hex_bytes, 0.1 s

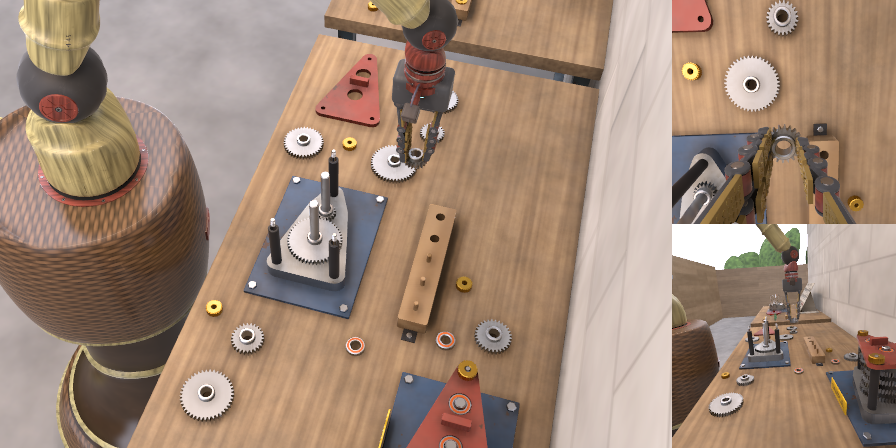R 142 1042 933, 1 100 0, 96 -1 -28, 25. Camera 2018, 0 80 59, 100 0 0

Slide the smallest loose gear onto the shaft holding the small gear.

75B730784800800800E17
